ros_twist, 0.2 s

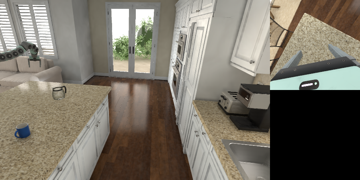R 772 115 1254, 15 31 -94, 69 -71 -12, 110. Base. Camera -1021 -1441 1784, 91 10 -40, 12 -99 3

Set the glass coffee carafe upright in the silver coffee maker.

twist: {linear: {x: 0.000, y: 0.000, z: 0.000}, angular: {x: 0.00, y: 0.00, z: 0.00}}
gripper: {position: 0.110}
cmd_vel: {linear: {x: -0.012, y: -0.108}, angular: {z: 0.13}}
